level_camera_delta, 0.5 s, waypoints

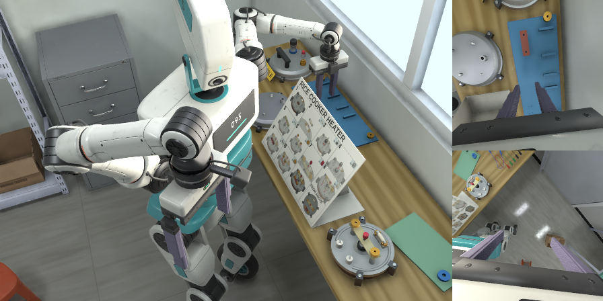R -87 749 507, 0 100 0, -54 0 -84, 128. L 299 1182 1400, 0 100 0, 95 0 32, 41. Base. Camera 1299, -4 72 69, 100 6 0

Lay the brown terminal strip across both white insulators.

R500500500 L469559618500501500500
